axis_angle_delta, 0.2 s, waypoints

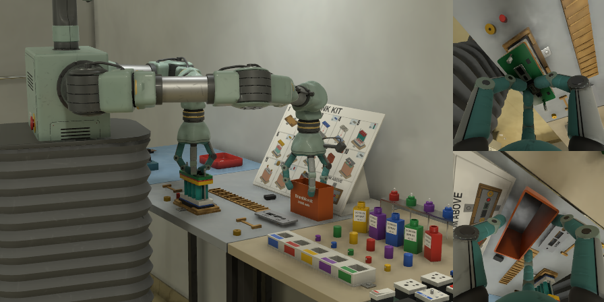R 627 -143 80, 0 0 -100, -97 -24 0, 85, tips 0 -51 147, 44 25 147, -44 25 146. L 364 34 98, 0 0 -100, 98 19 0, 14, tips 0 18 132, 9 -7 131, -13 -8 131. Base. Camera -219 -1910 577, 32 92 -20, 94 -33 -1

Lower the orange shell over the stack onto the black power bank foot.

right position: 0.0 0.0 0.0; rotation: 0.26 0.96 0.10 0.4; gripper: 6.1; thumb: 0.0 1.3 -0.7; index: -1.1 -0.6 -0.8; middle: 1.1 -0.6 -0.8
left position: 0.0 0.0 0.1; gripper: 1.3; thumb: 0.0 0.1 0.1; index: 0.0 -0.1 0.0; middle: 0.0 -0.1 0.0
base: 0.0 0.0 0.0
